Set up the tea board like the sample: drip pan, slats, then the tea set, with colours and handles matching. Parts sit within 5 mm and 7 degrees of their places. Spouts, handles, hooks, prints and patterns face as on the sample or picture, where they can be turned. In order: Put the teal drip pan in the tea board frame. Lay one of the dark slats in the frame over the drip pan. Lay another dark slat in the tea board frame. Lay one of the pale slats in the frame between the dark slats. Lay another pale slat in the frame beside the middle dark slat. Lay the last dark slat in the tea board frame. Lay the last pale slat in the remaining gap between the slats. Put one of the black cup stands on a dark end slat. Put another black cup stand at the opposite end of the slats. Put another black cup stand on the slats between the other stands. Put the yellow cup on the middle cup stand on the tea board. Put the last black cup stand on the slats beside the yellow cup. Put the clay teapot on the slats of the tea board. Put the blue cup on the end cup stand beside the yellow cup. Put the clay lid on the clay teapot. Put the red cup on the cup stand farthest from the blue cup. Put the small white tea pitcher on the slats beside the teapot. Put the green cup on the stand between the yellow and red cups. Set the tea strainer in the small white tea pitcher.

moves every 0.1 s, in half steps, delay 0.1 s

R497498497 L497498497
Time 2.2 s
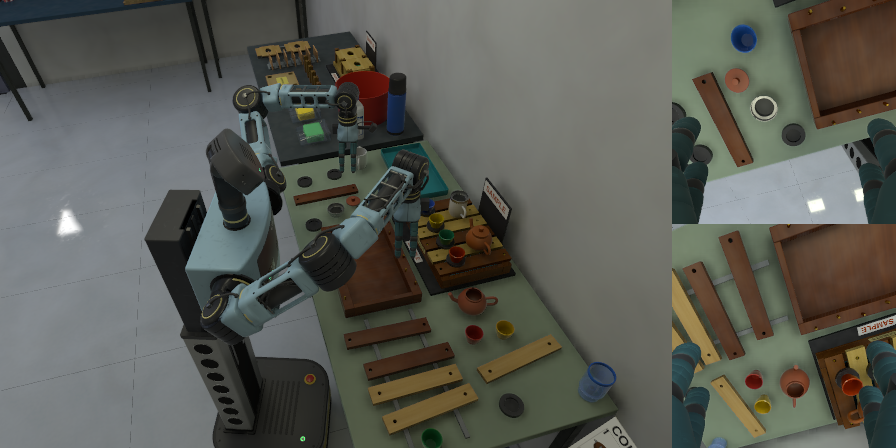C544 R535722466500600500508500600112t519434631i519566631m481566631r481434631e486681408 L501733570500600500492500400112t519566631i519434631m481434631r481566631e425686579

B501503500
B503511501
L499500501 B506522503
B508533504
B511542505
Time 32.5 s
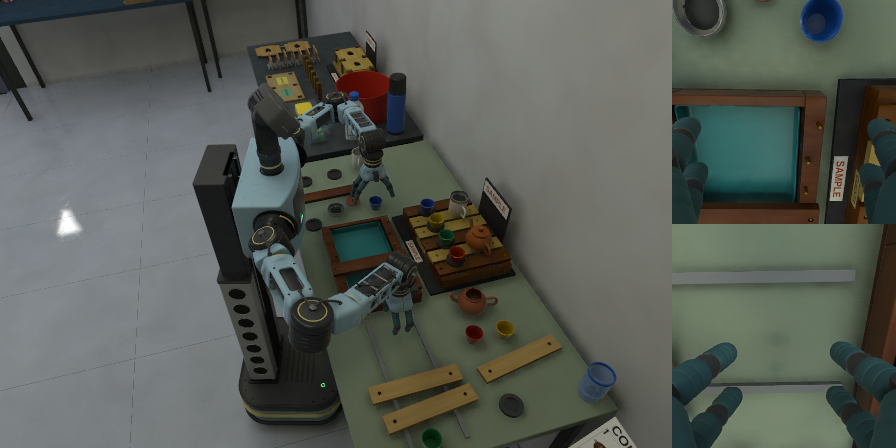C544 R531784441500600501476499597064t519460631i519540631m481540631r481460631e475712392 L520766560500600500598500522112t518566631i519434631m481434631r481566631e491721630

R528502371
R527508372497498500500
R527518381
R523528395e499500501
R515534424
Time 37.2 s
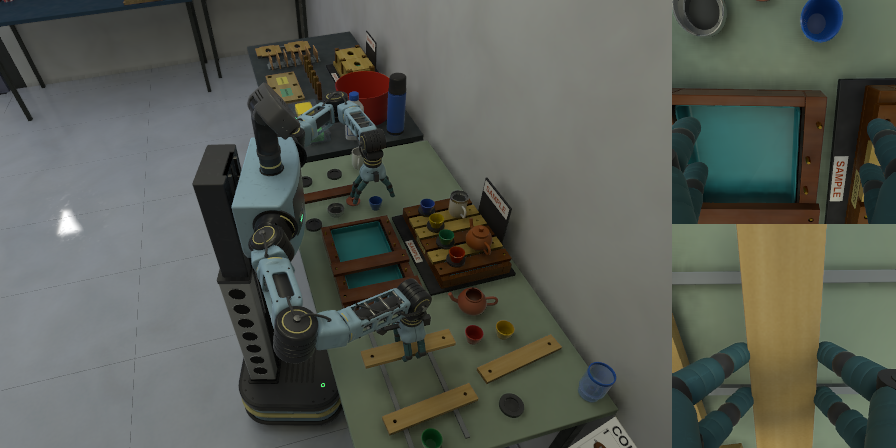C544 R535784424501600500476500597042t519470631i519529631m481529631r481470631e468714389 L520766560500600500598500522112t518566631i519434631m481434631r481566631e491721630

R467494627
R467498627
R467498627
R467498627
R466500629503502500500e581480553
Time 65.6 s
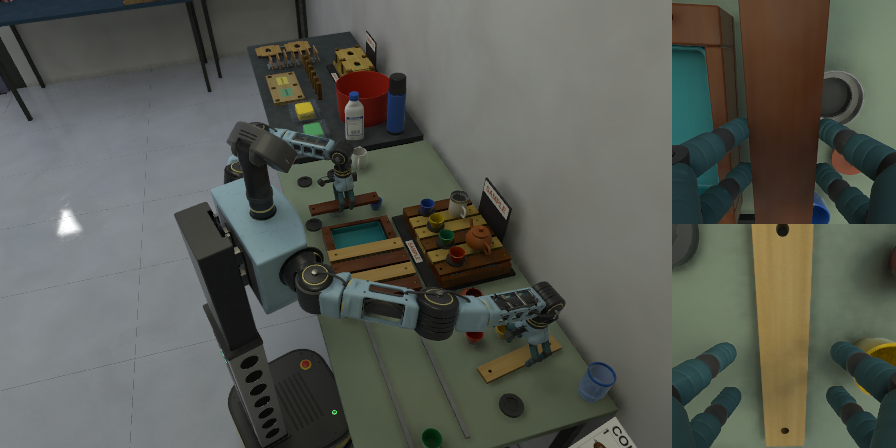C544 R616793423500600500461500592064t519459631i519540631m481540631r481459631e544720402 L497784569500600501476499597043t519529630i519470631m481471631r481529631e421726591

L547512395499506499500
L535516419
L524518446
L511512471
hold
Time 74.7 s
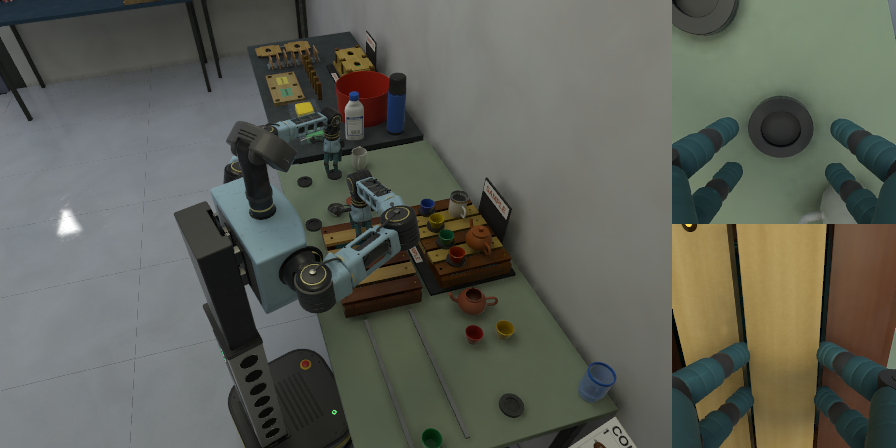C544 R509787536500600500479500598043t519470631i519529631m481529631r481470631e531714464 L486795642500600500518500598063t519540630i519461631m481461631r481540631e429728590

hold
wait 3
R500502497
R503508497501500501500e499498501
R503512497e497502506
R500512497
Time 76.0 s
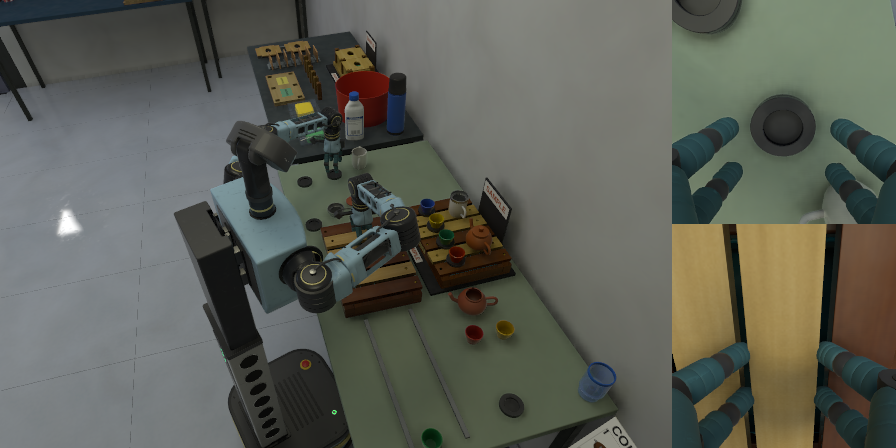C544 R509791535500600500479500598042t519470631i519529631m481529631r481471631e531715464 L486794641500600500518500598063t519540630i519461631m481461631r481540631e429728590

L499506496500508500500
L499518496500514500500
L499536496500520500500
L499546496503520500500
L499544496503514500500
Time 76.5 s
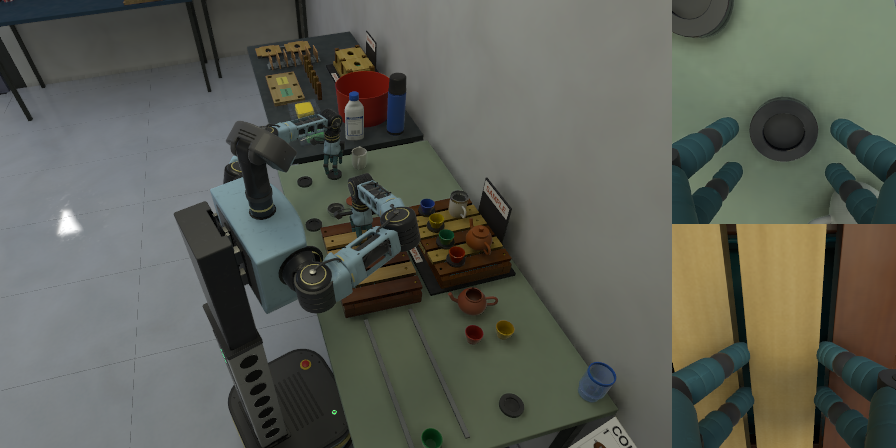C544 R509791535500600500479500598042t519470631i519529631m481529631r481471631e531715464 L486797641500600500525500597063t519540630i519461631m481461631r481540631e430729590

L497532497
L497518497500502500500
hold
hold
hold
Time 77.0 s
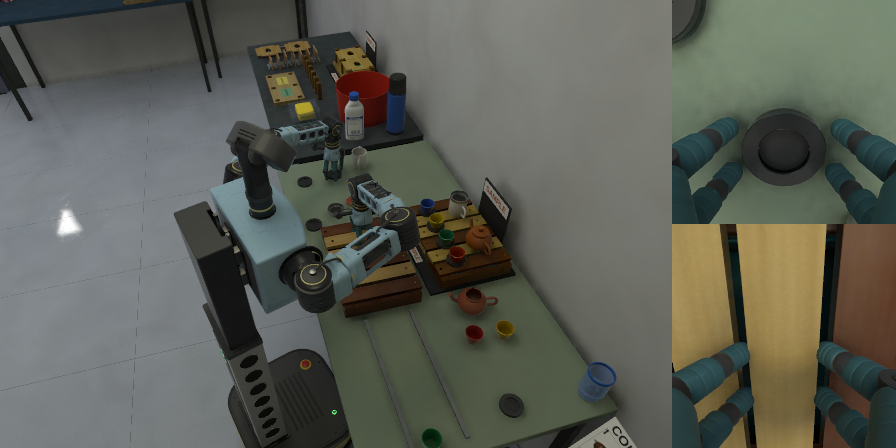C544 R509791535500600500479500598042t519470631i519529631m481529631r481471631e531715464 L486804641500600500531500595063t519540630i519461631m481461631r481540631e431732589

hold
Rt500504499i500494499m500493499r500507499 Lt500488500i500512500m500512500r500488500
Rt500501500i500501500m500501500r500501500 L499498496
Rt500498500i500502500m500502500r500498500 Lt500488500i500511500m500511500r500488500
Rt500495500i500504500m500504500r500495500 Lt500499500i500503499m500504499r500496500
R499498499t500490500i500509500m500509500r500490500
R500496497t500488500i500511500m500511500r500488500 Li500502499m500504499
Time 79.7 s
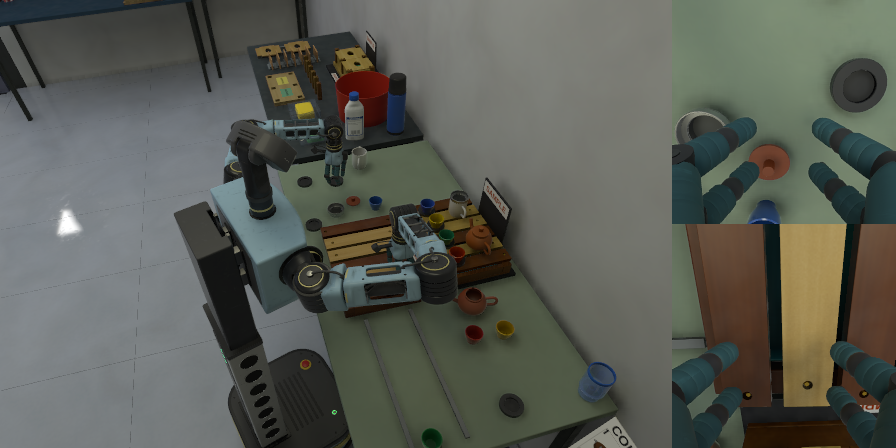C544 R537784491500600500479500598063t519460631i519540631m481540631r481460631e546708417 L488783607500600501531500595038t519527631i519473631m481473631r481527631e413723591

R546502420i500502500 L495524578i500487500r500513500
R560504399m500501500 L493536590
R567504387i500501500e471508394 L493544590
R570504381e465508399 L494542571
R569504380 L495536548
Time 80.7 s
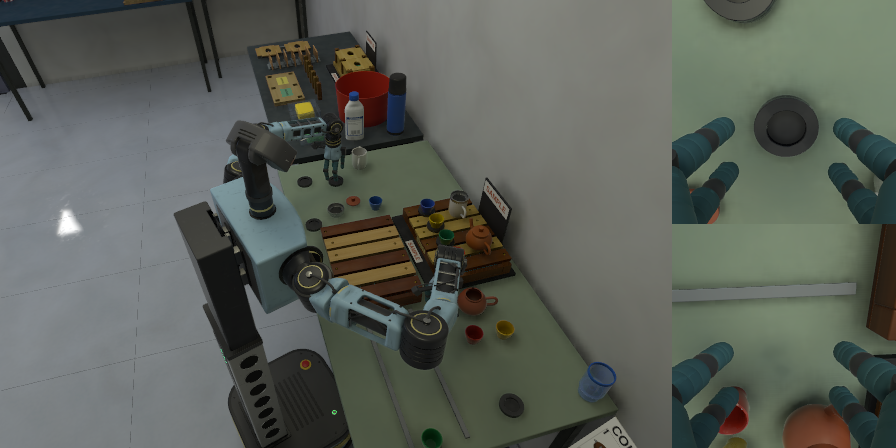C544 R563785449499600501478499598069t519457631i519542631m481542631r481458631e533713380 L487794629500600500531500595068t519542631i519458631m481458631r481542631e421727591

R572504380
R572502380 L499498499
R572502380
R571502379
R571504379
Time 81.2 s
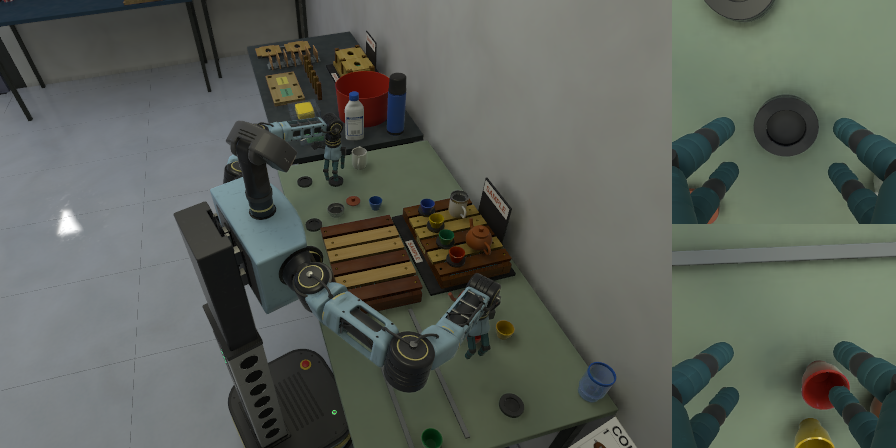C544 R581786421499600501479499598069t519457631i519542631m481542631r481458631e524717370 L487794629500600500531500595068t519542631i519458631m481458631r481542631e421727591

R572506380
R572514383
R567524390e520496519 Le504500502
R560534402
R546534426
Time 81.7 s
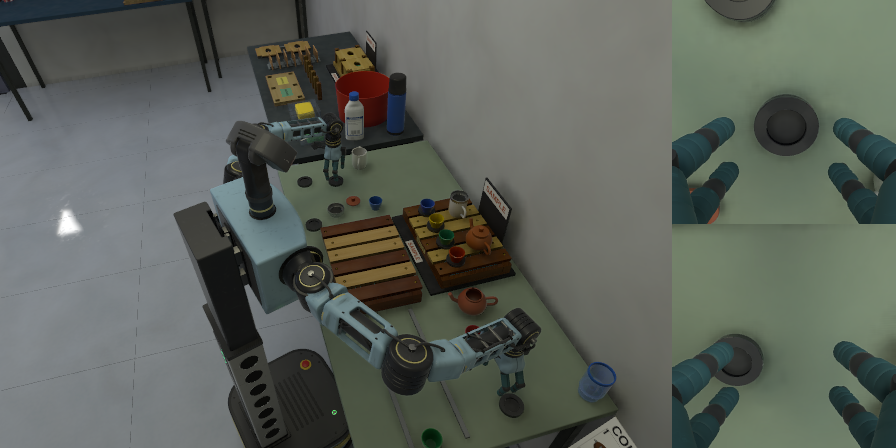C544 R594789399498600501479498598069t519457631i519542631m481542631r481457631e525717371 L487794629500600500531500595068t519542631i519458631m481458631r481542631e421727591

R529528452
R515518475
hold
R500502497
hold
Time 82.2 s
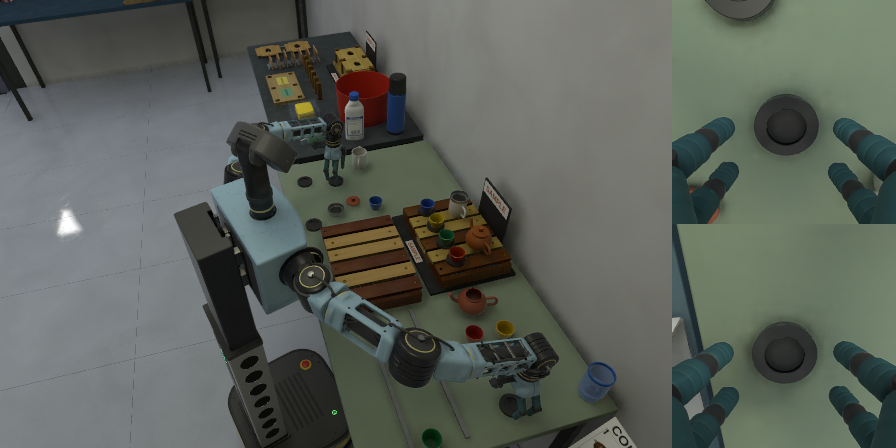C544 R601795388499600501479499598069t519457631i519542631m481542631r481457631e529718375 L487794629500600500531500595068t519542631i519458631m481458631r481542631e421727591

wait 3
R499498501 L499500501
R497498503 L497500503
hold
R499498501
hold
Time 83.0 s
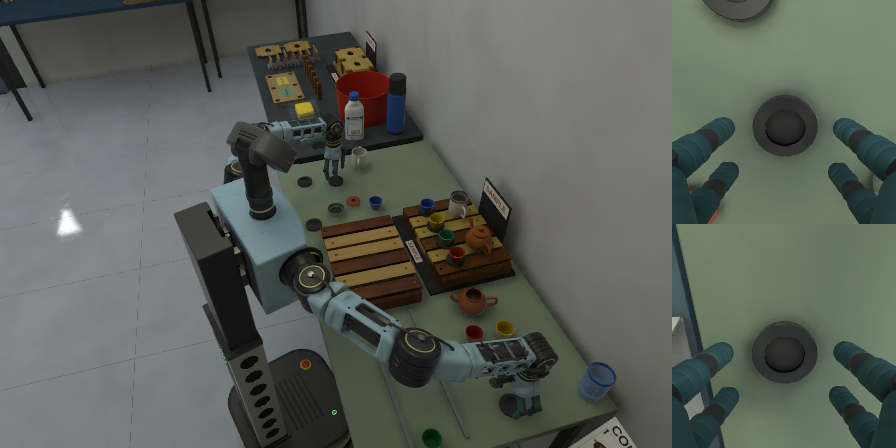C544 R601795389500600500479500598069t519457631i519542631m481542631r481457631e529718375 L487794630500600500531500595068t519542631i519458631m481458631r481542631e421727591

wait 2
L500510500t500498500i500504500m500503500r500497500
L500524500t500497500i500505500m500505500r500495500
L499540501t500499500i500503500m500503500r500497500
L499548501i500499500m500500499r500500499
L499544501i500498500m500499500r500502500
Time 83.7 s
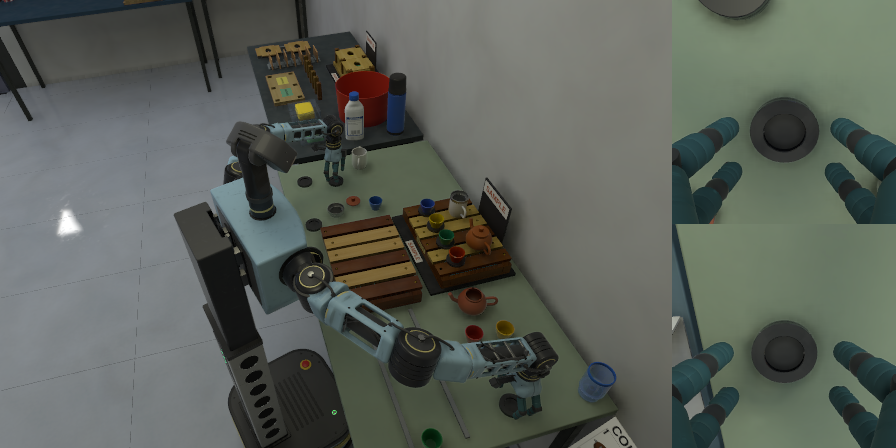C544 R601795389500600500479500598069t519457631i519542631m481542631r481457631e529718375 L487798630500600500531500595063t519540631i519461631m481461631r481539631e422728591

L499532499
L497518500r500501500
hold
hold
hold
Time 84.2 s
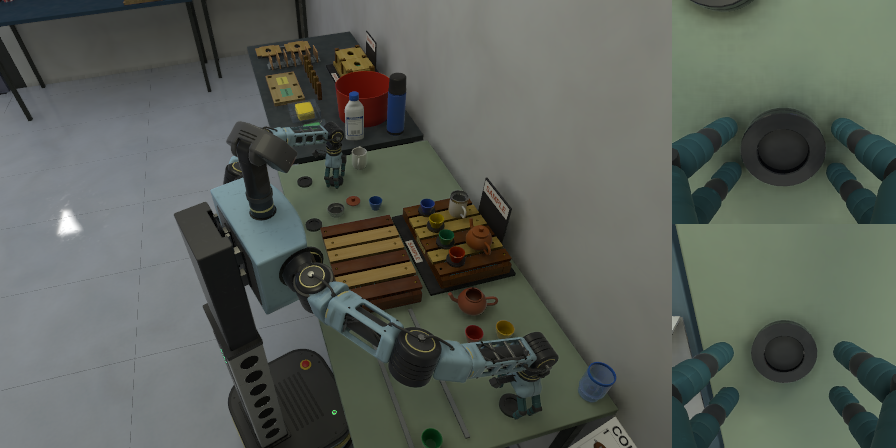C544 R601795389500600500479500598069t519457631i519542631m481542631r481457631e529718375 L487804630500600500531500595065t519541631i519460631m481460631r481541631e424731590

L499500499t500495500i500506500m500506500r500494500
Lt500489500i500512500m500512500r500488500
Lt500489500m500512500r500488500
Lt500499500i500502500m500502500r500498500
Lt500499499i500504499m500504499r500495499
L497500500
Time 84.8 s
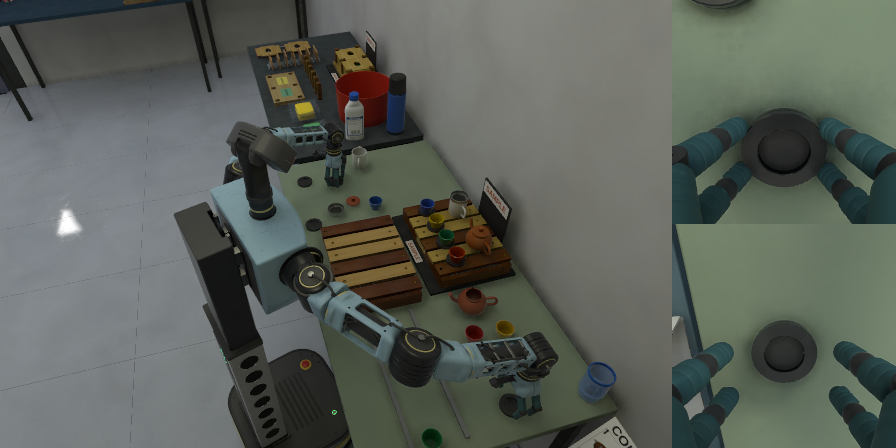C544 R601795389500600500479500598069t519457631i519542631m481542631r481457631e529718375 L487805630500600500531500595048t519532632i519467632m481468632r481533631e424731590

Lt500496499i500507499m500506499r500493499
L499498499
L499486493
L499470484
L500444467
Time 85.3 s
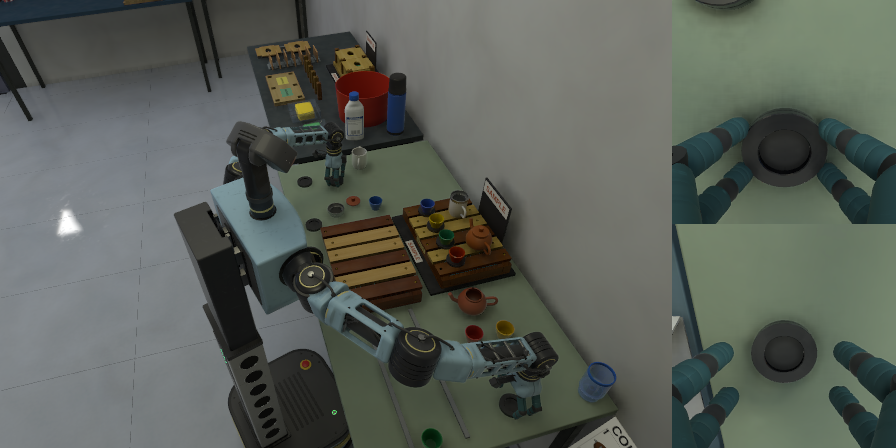C544 R601795389500600500479500598069t519457631i519542631m481542631r481457631e529718375 L487804629500600500531500595047t519531631i519468631m481469631r481533631e424730590

L501424448
L503414424
L504416404
L505432384
L506452373
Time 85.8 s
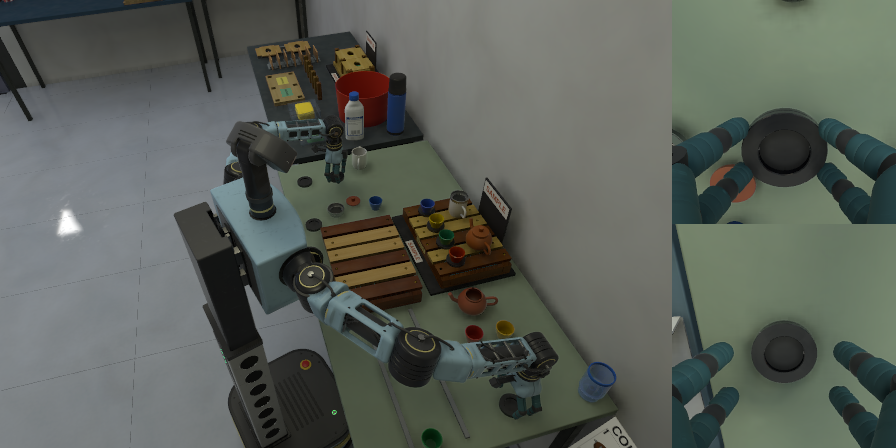C544 R601795389500600500479500598069t519457631i519542631m481542631r481457631e529718375 L489788616500600501531499595047t519531631i519468631m481469631r481533631e416725591

L507472366
L508486363
L508496360
L506500359
L506500359
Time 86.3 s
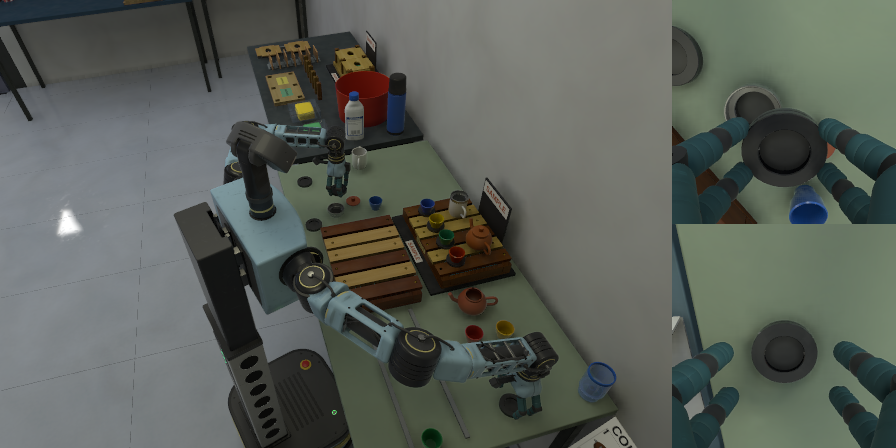C544 R601795389500600500479500598069t519457631i519542631m481542631r481457631e529718375 L491783587500600502531498595047t519531631i519468631m481469631r481533631e413724591

L506500359e541508500
L506500359e555508498
L508502360
L506508367
L505512381
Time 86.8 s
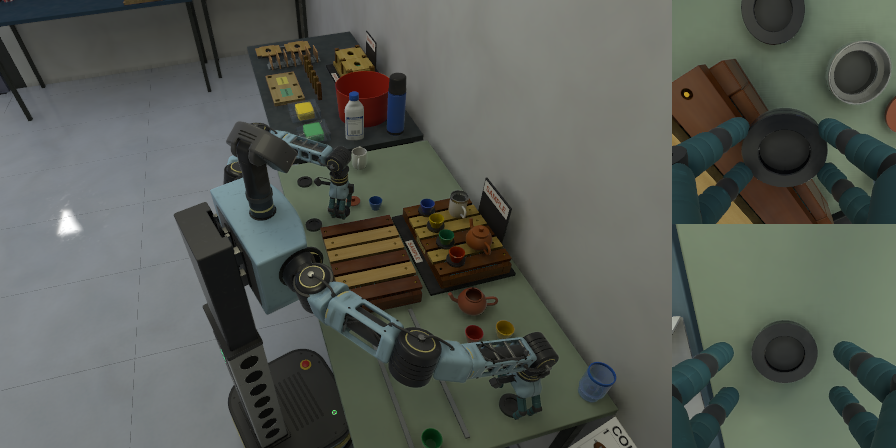C544 R601795389500600500479500598069t519457631i519542631m481542631r481457631e529717375 L493784558500600501531499595047t519531631i519468631m481469631r481533631e422726591

L503516408497500500500
L501518436
L499514466
hold
hold
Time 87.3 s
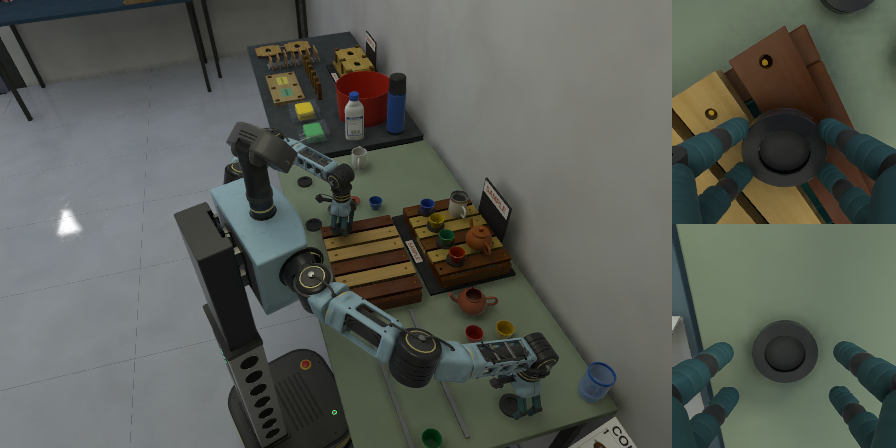C544 R601795389500600500479500598069t519457631i519542631m481542631r481457631e529717375 L494787542500600501531499595047t519531631i519468631m481469631r481533631e433730589

hold
R497508500i500499500m500499500r500501500 L499506501
R497520503t500503500i500494500m500494500r500506500 L499512501497500500500
R497536503499500499500t500502500i500498500m500498500r500502500 L497516503
R497544503t500503500i500495500m500495500r500506500 L497514503
R497540500t500501500i500501500m500501500r500499500
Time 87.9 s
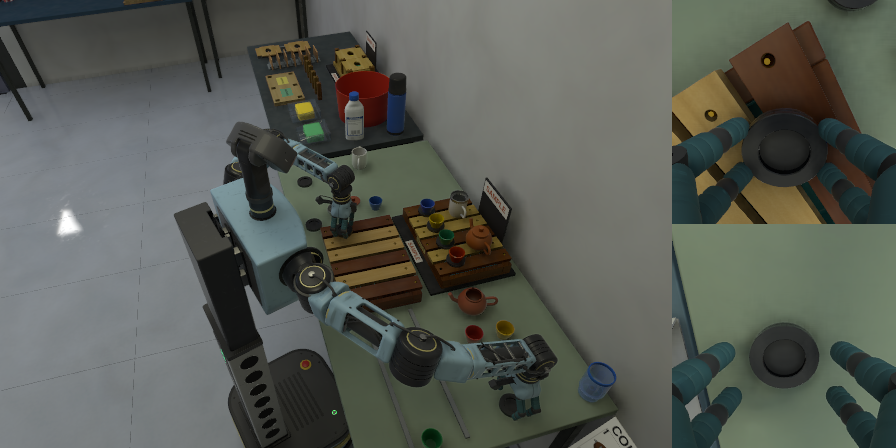C544 R601798389500600500479500598064t519459631i519539631m481539631r481460631e530718376 L494789542500600499531501595047t519531631i519468631m481469631r481533631e433731589

R497528500
R497516500 L497500500
hold
Rm500501500
hold
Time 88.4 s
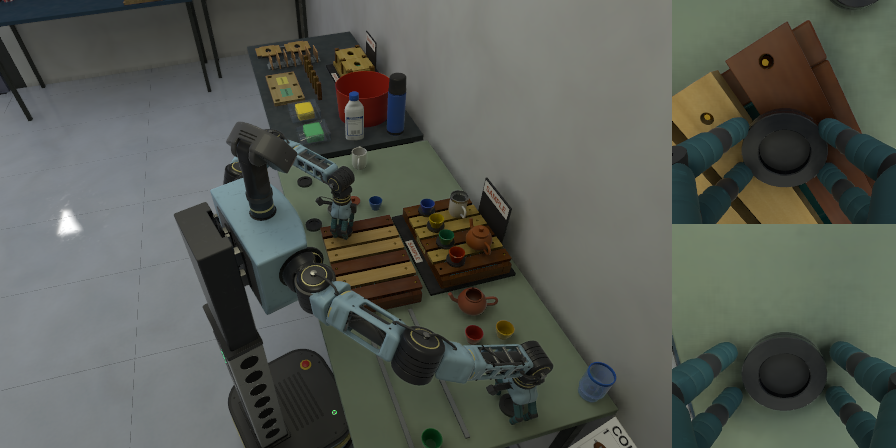C544 R601804389500600500479500598064t519460631i519540631m481540631r481460631e531720377 L494790542500600499531501595047t519531631i519468631m481469631r481533631e433732589

hold
hold
hold
R496496501 L496500501
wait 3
Rt500506500i500494500m500494500r500506500 L497502500i500504499m500503499r500495499
R499500501t500512500i500488500m500488500r500512500 L499504501t500499500i500501500m500501500r500498500
Rt500512500i500488500m500488500r500512500 Lt500501500i500499500m500499500r500501500
Rt500502500i500496500m500496500r500504500 Lt500504500i500497500m500497500r500503500
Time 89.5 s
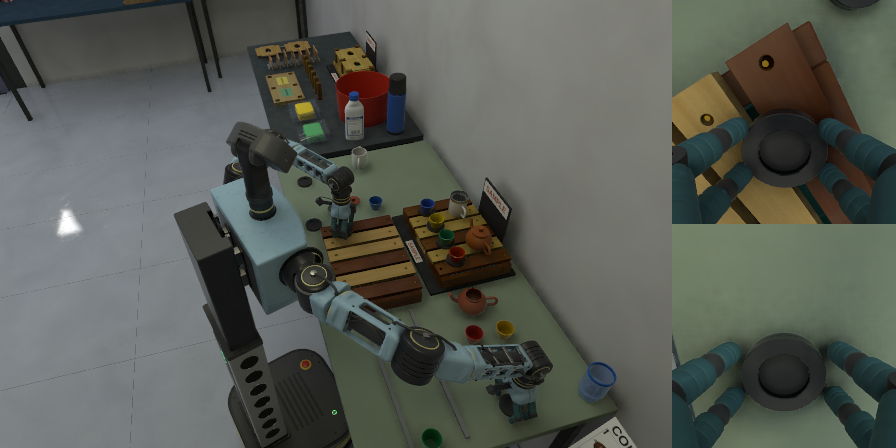C544 R601804389500600500479500598055t519465631i519536631m481536631r481464631e531720377 L494790542500600499531501595047t519531631i519468631m481469631r481533631e433732589

Rt500501499i500497499m500495499r500504499 L497502500t500506500i500495500m500495500r500506500
Rm500494499 L496498501t500512500i500489500m500488500r500512500
Rt500502499 L496488504t500512500i500491500r500513500
R496496501i500499500 L494474514t500508500i500494500m500493500r500512500
R491484505m500495499 L483464537500502500500t500502500r500502500
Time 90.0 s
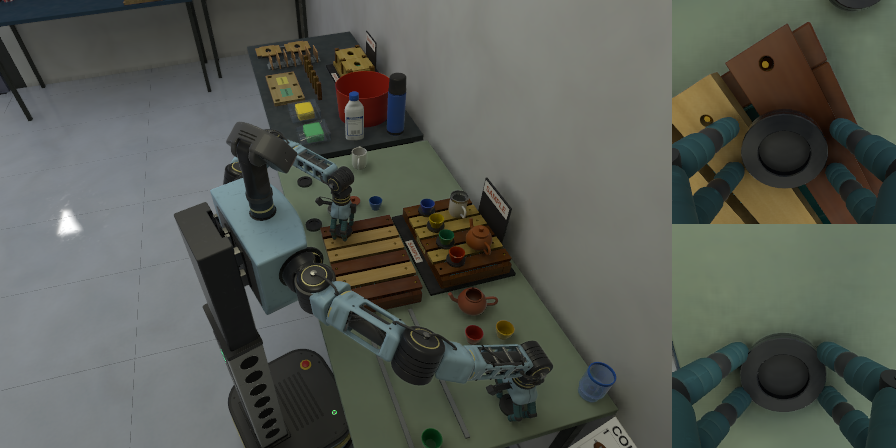C544 R601805389500600500479500598046t519468631i519530631m481533631r481468631e531720377 L494790542500600499531501595066t519542631i519459631m481460631r481542631e432732589

R487468509 L470462565500504500500t500498500r500497500
R476444522 L456472591500508500500
R463424534 L448482609500512500500
R447414551 L445492618503514500500
R433416564 L445496621503516500500
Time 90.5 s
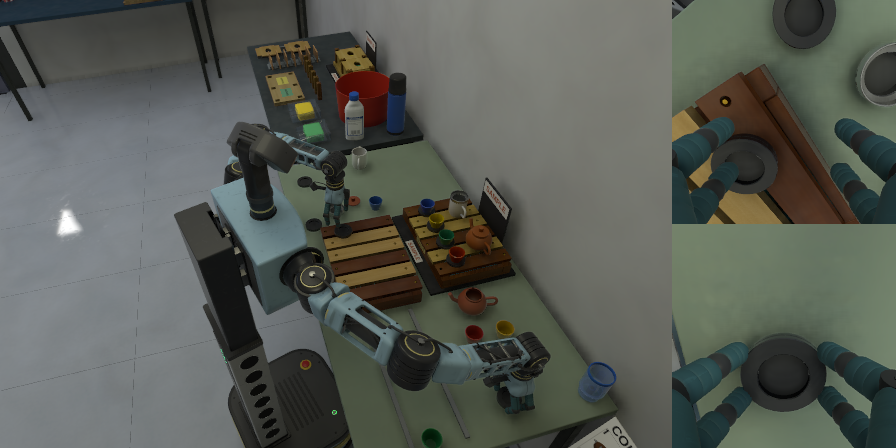C544 R598797392500600500479500598046t519468631i519531631m481533631r481468631e527718373 L488783556500600499535501594069t519543631i519457631m481458631r481543631e419727591

R420430576 L446498622503516500500
R413448582 L445500623501516501500
R407468591 L445500623500516500500
R404484593 L445500623501516499500
R401494596 L446500622501516499500
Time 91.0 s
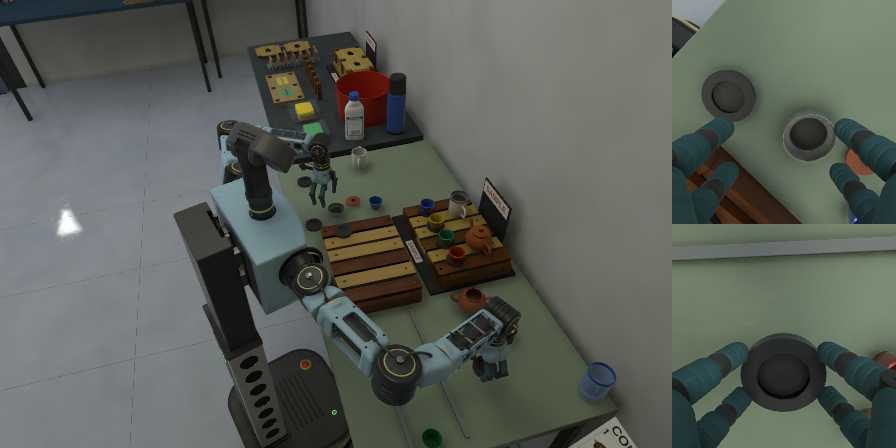C544 R582783408501600499479501598046t519468631i519531631m481533631r481468631e518718365 L476783582500600499545501589069t519543631i519457631m481458631r481543631e400722589

R399498595 L445500621503518500500
R399500595 L445500621503518500500
R401502593 L445500621503516500500
R401502593 L448508621503516500500
R401500596e537488529 L448520615503516500500
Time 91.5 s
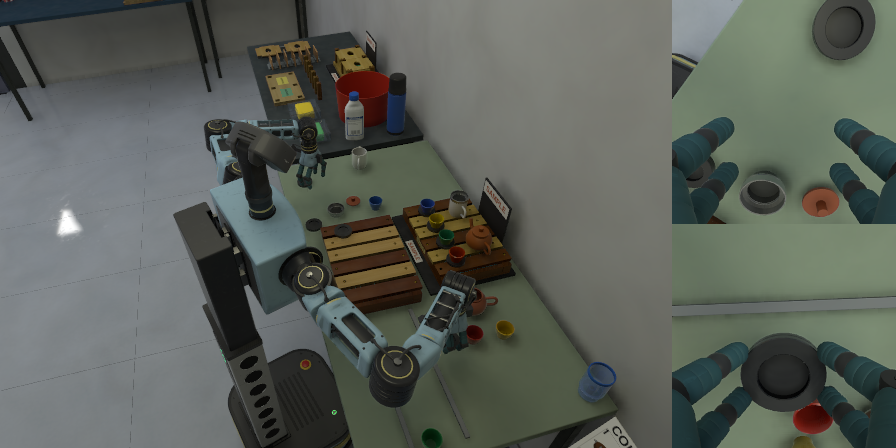C544 R561783428501600499479501598046t519468631i519531631m481533631r481468631e518718365 L465783608500600499556501583069t519543631i519457631m481458631r481543631e392719586

R401500596e546480539 L454540601503514500500e504500502
R401500596e554476551 L462554583503512500500e515512508
R401500593e561474564 L473554557e518514508
R400500592e566472575 L484546533
R400500592e569470594 L494526514503502500500
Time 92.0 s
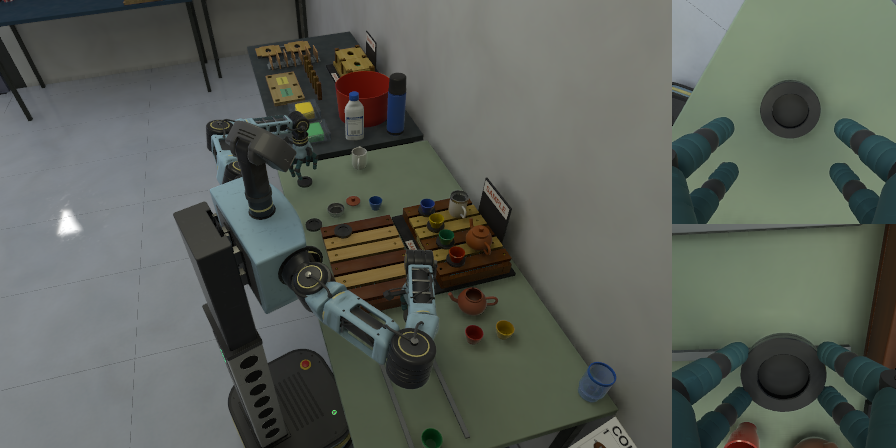C544 R541783448501600499479501598046t519468631i519531631m481533631r481468631e528715374 L456791629500600499564501577069t519543631i519457631m481458631r481543631e393720587

R400502592e569472611
R401502593503500503500e562476625
R401504593e555482634
R407506588e542488635
R414512578
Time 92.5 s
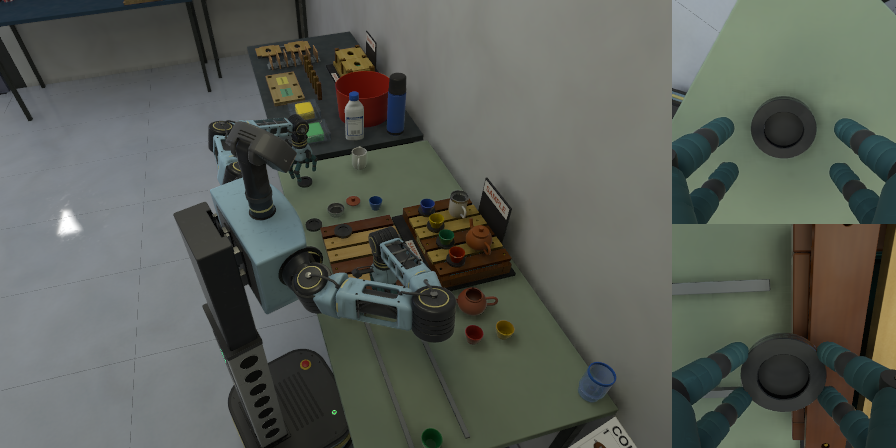C544 R521783468501600499479501598046t519468631i519531631m481533631r481468631e542709398 L455795631500600500565500576069t519543631i519457631m481458631r481543631e394721587

R432518559
R452518539
R474514519
hold
R496502501
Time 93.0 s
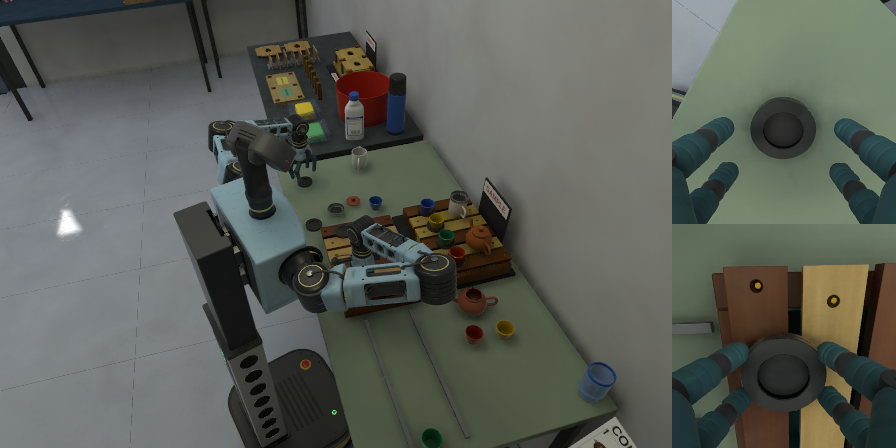C544 R507786481501600500479500598046t519468631i519531631m481533631r481468631e546709418 L455795631500600500565500576069t519543631i519457631m481458631r481543631e394721587

hold
hold
hold
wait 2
R500502494 L500496494
R502502493
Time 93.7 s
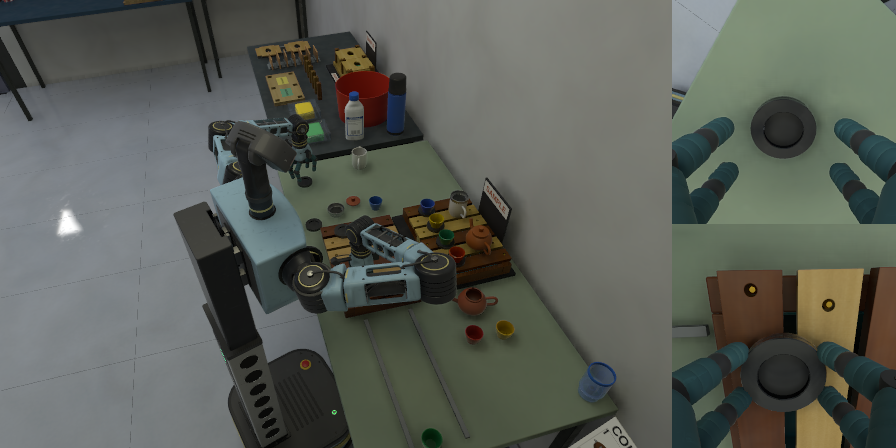C544 R507786481500600500479500598046t519468631i519531631m481533631r481468631e546710419 L455795631500600500565500576069t519543631i519457631m481458631r481543631e394721587

hold
hold
L500498497
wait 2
R499506499 L500508497t500497500i500503500m500504500r500497500
R499514499 L500522497t500495500i500506500m500506500r500494500
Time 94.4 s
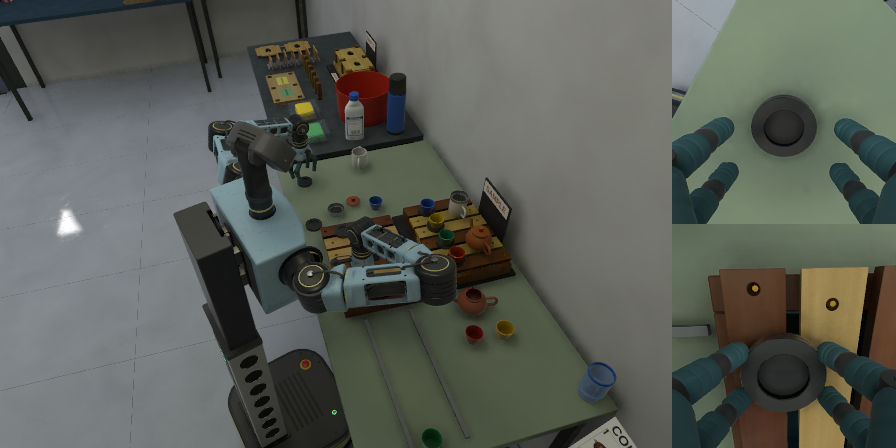C544 R507787480500600500479500598046t519468631i519531631m481533631r481468631e546710418 L455795631500600500565500576069t519543631i519457631m481458631r481543631e394721587

R500518497 L500538497t500497500i500503500m500504500r500497500
R500516497 L499546499t500500501i500500499m500499500r500499500
L499542499t500502500i500498500m500498500r500501500
L500530497
L500516497
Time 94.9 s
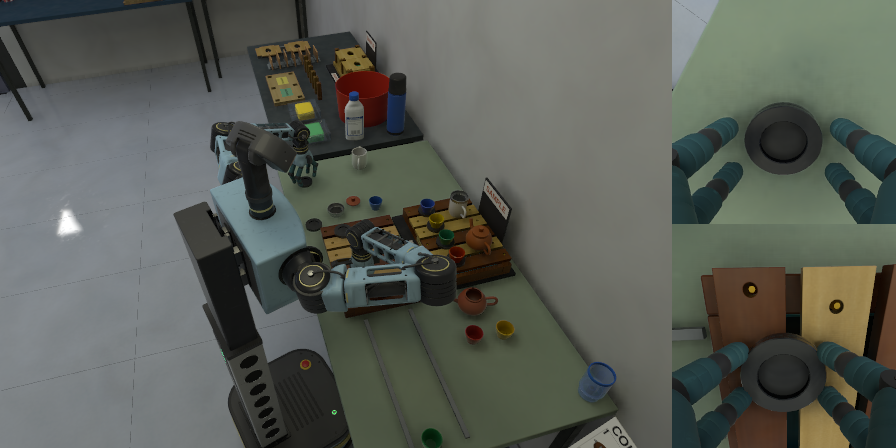C544 R507790481500600500479500598046t519468631i519531631m481533631r481468631e546711419 L455803631500600500565500576064t519540631i519460631m481460631r481540631e396723588

hold
hold
hold
Rt500501500m500496500r500503500 L497500497t500493500i500506500m500506500r500494500
R500502497i500499500m500499500r500501500 Lt500487500i500512500m500512500r500488500
Rt500499500i500501500m500501500r500499500 Li500512500m500512500r500488500
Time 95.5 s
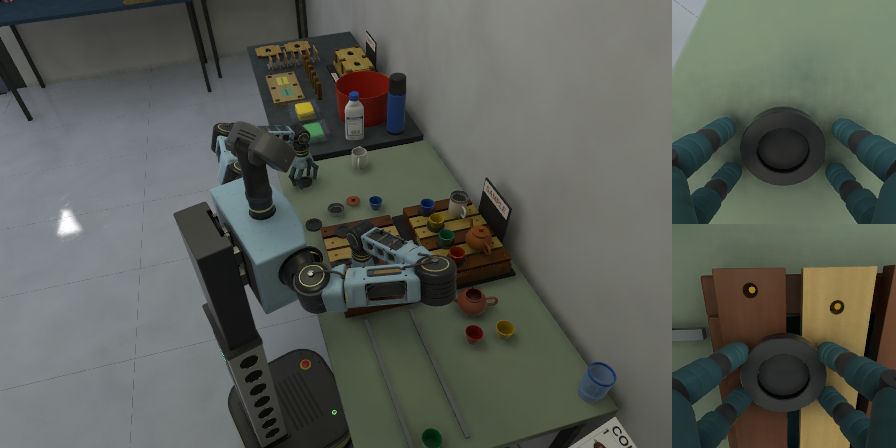C544 R507790480500600500479500598046t519468631i519531631m481533631r481468631e546711419 L455804631500600500565500576064t519540631i519460631m481460631r481539631e397723588

Rt500497500i500504500m500503500r500497500 Lt500499500i500502500m500502500r500498500
Rt500494500i500506500m500505500r500495500 L500498497t500499500i500504499m500504499r500496499
R500498497t500489500i500513500m500511500r500489500 Lr500495499
R502486496t500491500i500510500m500508500r500491500 Lt500496500i500506499m500505499r500494499
R510474493t500495500i500507500m500505500r500494500 L500496497
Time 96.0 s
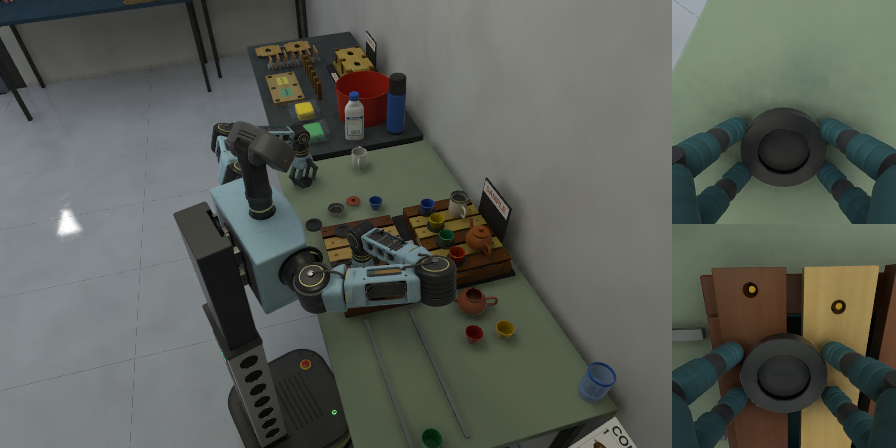C544 R508790480500600500479500598057t519462631i519536631m481538631r481463631e546712419 L455805631500600500565500576049t519531631i519467631m481468631r481533631e397723588

R535464485 L499484499
R562464473 L499466499
R591472463e486486413 L500436497r500494499
R608482455e480492413 L503410492
R617490453 L508394476
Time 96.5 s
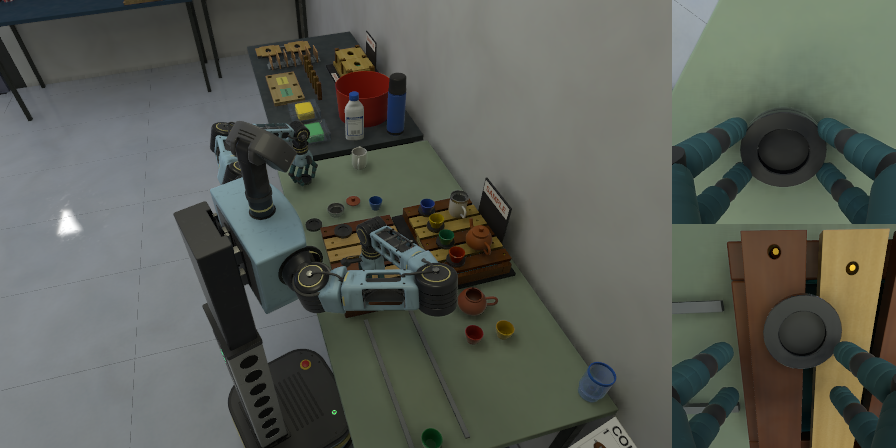C544 R517784477500600500479500598069t519457631i519542631m481543631r481458631e545709408 L455800631500600500565500576047t519530631i519467631m481469631r481532631e395722588

R620496450 L515392457
R621500452 L526410428
R623500450 L536434403
R623500450 L543462384
R623500450 L547482376
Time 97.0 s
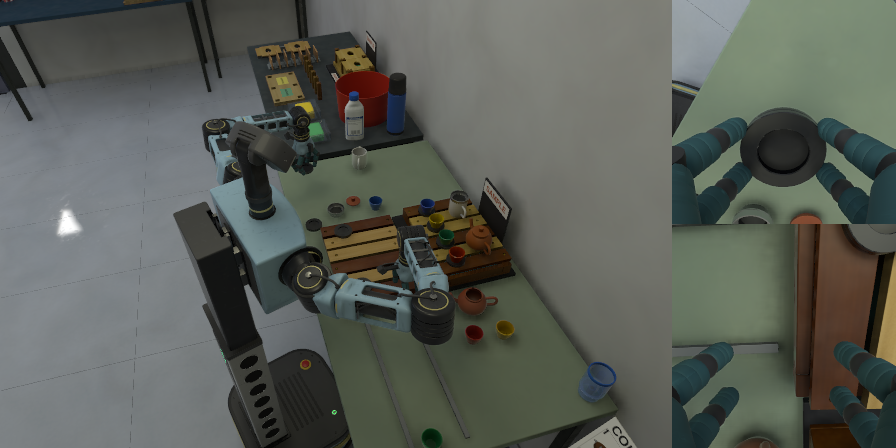C544 R542783468499600501479499598069t519457631i519543631m481543631r481458631e540710393 L459780621500600501565499576047t519530631i519467631m481469631r481532631e391718586

R624500452e494502487 L548494372
R624500452e497502494 L547500370
R622500453e503496506 L547500370
R622500453 L547500370
R622500453 L548500369e556514520
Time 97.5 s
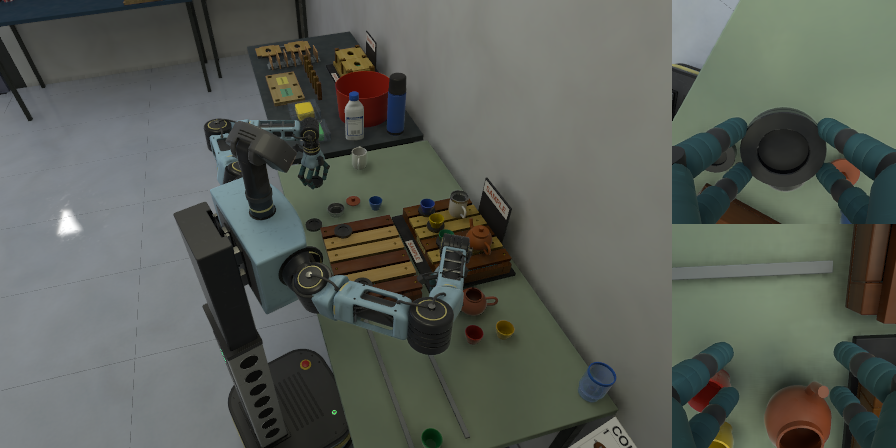C544 R569783458499600501479499598069t519457631i519543631m481543631r481458631e539711389 L470778595500600501565499576047t519530631i519467631m481469631r481532631e393719587

R622500453 L548500369e567514520
R622504453 L547500370e581514518
R620508453 L545500372
R610520457 L545500372
R594530463 L545500372
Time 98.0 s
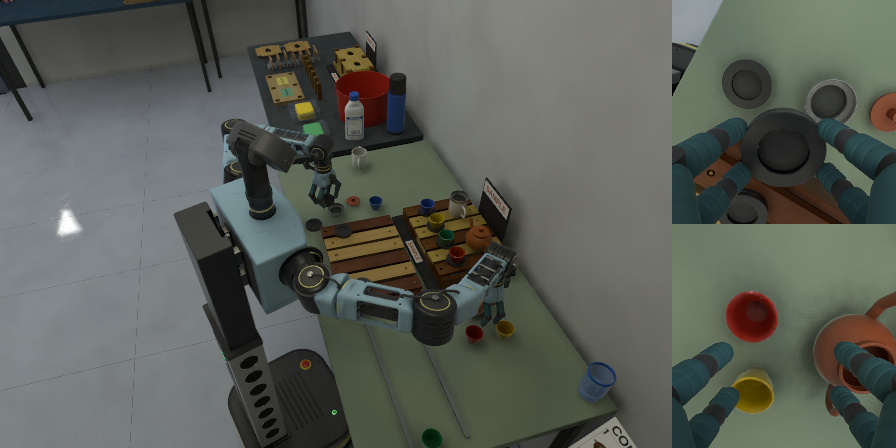C544 R595783448499600501479499598069t519457631i519543631m481543631r481458631e542712396 L480778568500600501565499576047t519530631i519467631m481469631r481532631e407722591

R568536476 L547500370
R540534485 L545500372
R519524494 L545504372e631518475
L544510376497500500500
L542524386
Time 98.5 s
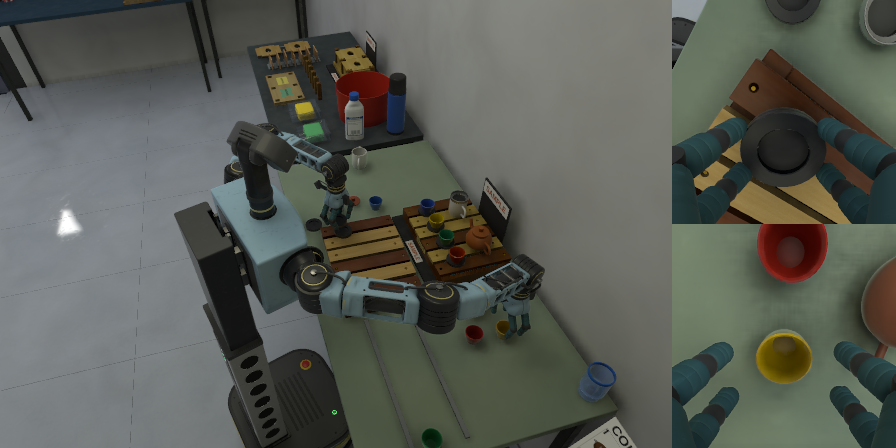C544 R609790443499600500479499598069t519457631i519543631m481543631r481458631e545717405 L491778541500600501565499576047t519530631i519467631m481469631r481532631e432727590

L534536401
L523542430
L513538458
L504526480
hold
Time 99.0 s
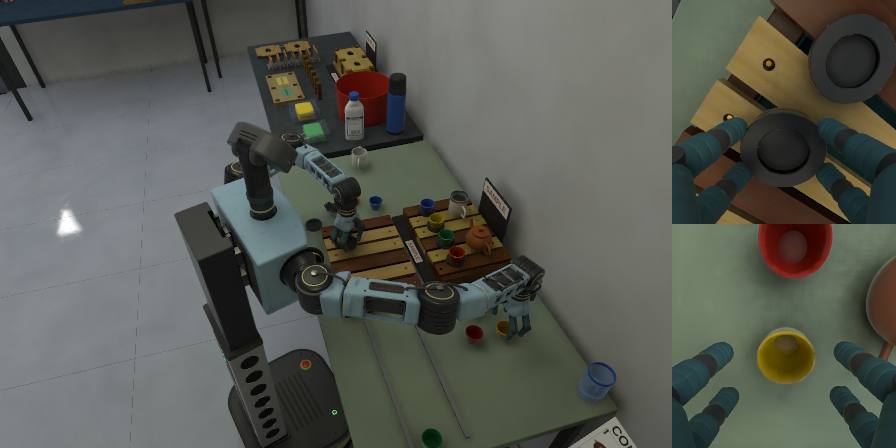C544 R610790443500600500479500598069t519457631i519543631m481543631r481458631e545717405 L498785522499600501565500576047t519530631i519467631m481469631r481532631e451732582

L499502499
hold
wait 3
R494496503 L497500503
L496500504
R494496503
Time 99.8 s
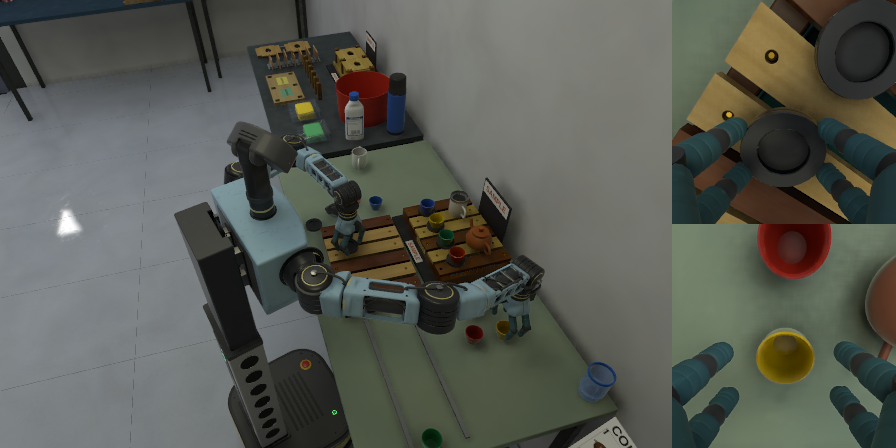C544 R610790443500600500479500598069t519457631i519543631m481543631r481458631e545717405 L498787521500600500565500576047t519530631i519467631m481469631r481532631e451733582

hold
L497500500
hold
hold
R497508500t500506500i500495500m500495500r500505500 L499506501
R499518499 L499514501
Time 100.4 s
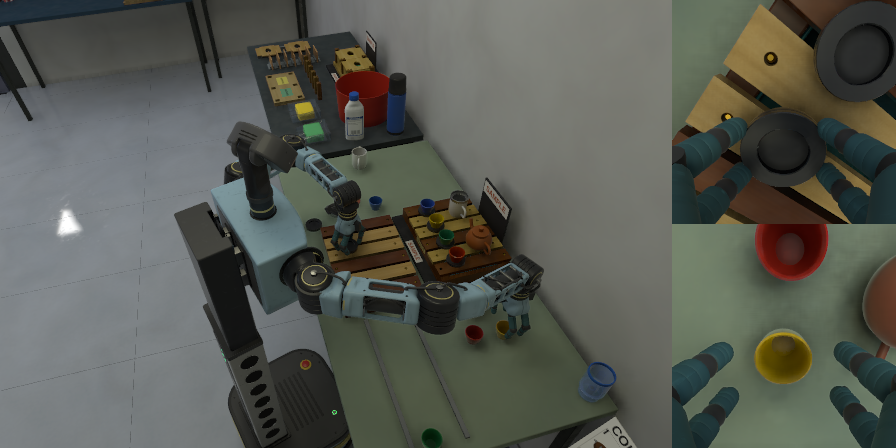C544 R609790443500600500479500598069t519457631i519542631m481543631r481458631e545717405 L498787521500600500565500576047t519530631i519467631m481469631r481532631e451733582

R500530500500498500500i500495500m500495500r500505500 L499516501
R500536500t500505500i500495500m500495500r500505500 L499514501
R499534501i500495500m500495500r500505500
R497526500
Rt500504500i500494500m500494500r500506500 L497500500
